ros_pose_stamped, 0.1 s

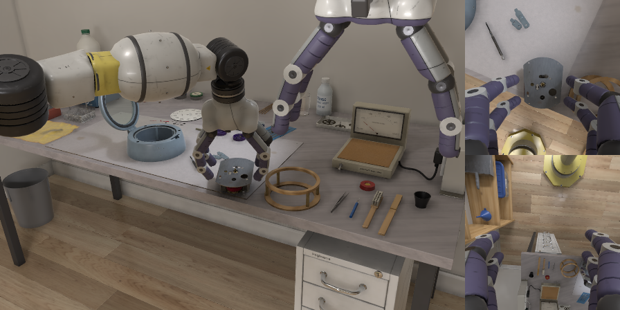R 698 -201 400, 0 0 -100, -16 99 0, 202, tips 29 -117 235, 29 116 235, -29 116 235, -29 -116 235. L 1029 251 69, 21 10 -97, 45 -90 0, 112, tips 29 69 235, 29 -69 235, -29 -69 235, -29 69 235. Camera 95 -378 642, 75 51 -43, 55 -84 -4
right_pose: {position: {x: 0.6981, y: -0.2009, z: 0.3995}, orientation: {x: -0.079, y: 0.997, z: 0.000, w: 0.002}}
right_gripper: {position: 0.2017}
right_thumb: {thumb_x: 0.0295, thumb_y: -0.1166, thumb_z: 0.2346}
right_index: {index_x: 0.0295, index_y: 0.1164, index_z: 0.2347}
right_middle: {middle_x: -0.0295, middle_y: 0.1164, middle_z: 0.2347}
right_ring: {ring_x: -0.0295, ring_y: -0.1164, ring_z: 0.2347}
left_pose: {position: {x: 1.0285, y: 0.2509, z: 0.0693}, orientation: {x: -0.967, y: -0.227, z: -0.115, w: 0.027}}
left_gripper: {position: 0.1122}
left_thumb: {thumb_x: 0.0295, thumb_y: 0.0689, thumb_z: 0.2348}
left_index: {index_x: 0.0295, index_y: -0.0689, index_z: 0.2348}
left_middle: {middle_x: -0.0295, middle_y: -0.0689, middle_z: 0.2348}
left_ring: {ring_x: -0.0295, ring_y: 0.0687, ring_z: 0.2348}

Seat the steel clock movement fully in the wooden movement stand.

right_pose: {position: {x: 0.6978, y: -0.2009, z: 0.3999}, orientation: {x: -0.079, y: 0.997, z: 0.000, w: 0.001}}
left_pose: {position: {x: 1.0313, y: 0.2518, z: 0.0564}, orientation: {x: -0.966, y: -0.227, z: -0.118, w: 0.027}}
left_gripper: {position: 0.1127}
left_thumb: {thumb_x: 0.0295, thumb_y: 0.0692, thumb_z: 0.2348}
left_index: {index_x: 0.0295, index_y: -0.0693, index_z: 0.2348}
left_middle: {middle_x: -0.0295, middle_y: -0.0693, middle_z: 0.2348}
left_ring: {ring_x: -0.0295, ring_y: 0.0691, ring_z: 0.2348}
